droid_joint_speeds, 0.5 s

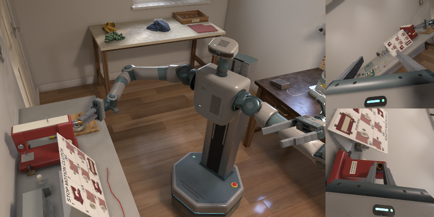R joints 55 69 -62 109 -23 -22 13, 764 -387 205, 96 26 5, -3 -7 100, 22. L joints 36 80 28 103 -66 77 -32, 487 508 514, 81 -55 -22, -59 -70 -40, 128. Torso joints 584. Base. Camera 1283 722 1149, -58 -56 -59, -71 71 3

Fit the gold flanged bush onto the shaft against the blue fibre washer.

[-0.64, -0.46, 0.85, -0.19, -0.86, 0.14, 0.86, 1.00, 0.00, -0.01, 0.01, 0.00, 0.00, 0.01, 0.00, 0.00, 0.001, 0.000, 0.000, 0.000]
